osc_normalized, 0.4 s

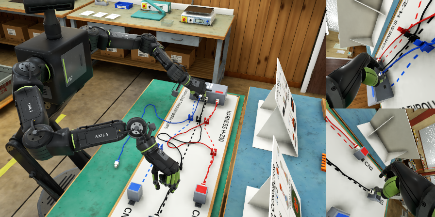R 637 -353 129, 5 -32 -94, 100 3 4, 19, tips 16 23 124, 15 71 125, 6 43 74, -10 41 66, -21 39 60. L 597 327 69, 3 52 -85, -100 -2 -5, 2, tips 15 -36 124, 16 -60 125, 7 -45 63, -10 -43 56, -22 -42 51. Base. Camera 831 -978 884, -26 79 -56, 95 33 2

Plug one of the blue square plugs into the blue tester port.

[0.002, -0.002, -0.002, 0.000, 0.000, 0.000, 0.60, 0.000, 0.000, 0.000, 0.000, 0.000, 0.000, 0.000, 0.000, 0.000, 0.000, 0.000, 0.000, 0.000, 0.000, 0.000, -0.023, 0.008, -0.014, 0.001, -0.012, 0.000, 0.99, 0.000, 0.000, 0.000, 0.000, 0.000, 0.000, 0.000, 0.000, 0.000, 0.000, 0.000, 0.000, 0.000, 0.000, 0.000, 0.000, 0.000, 0.000]
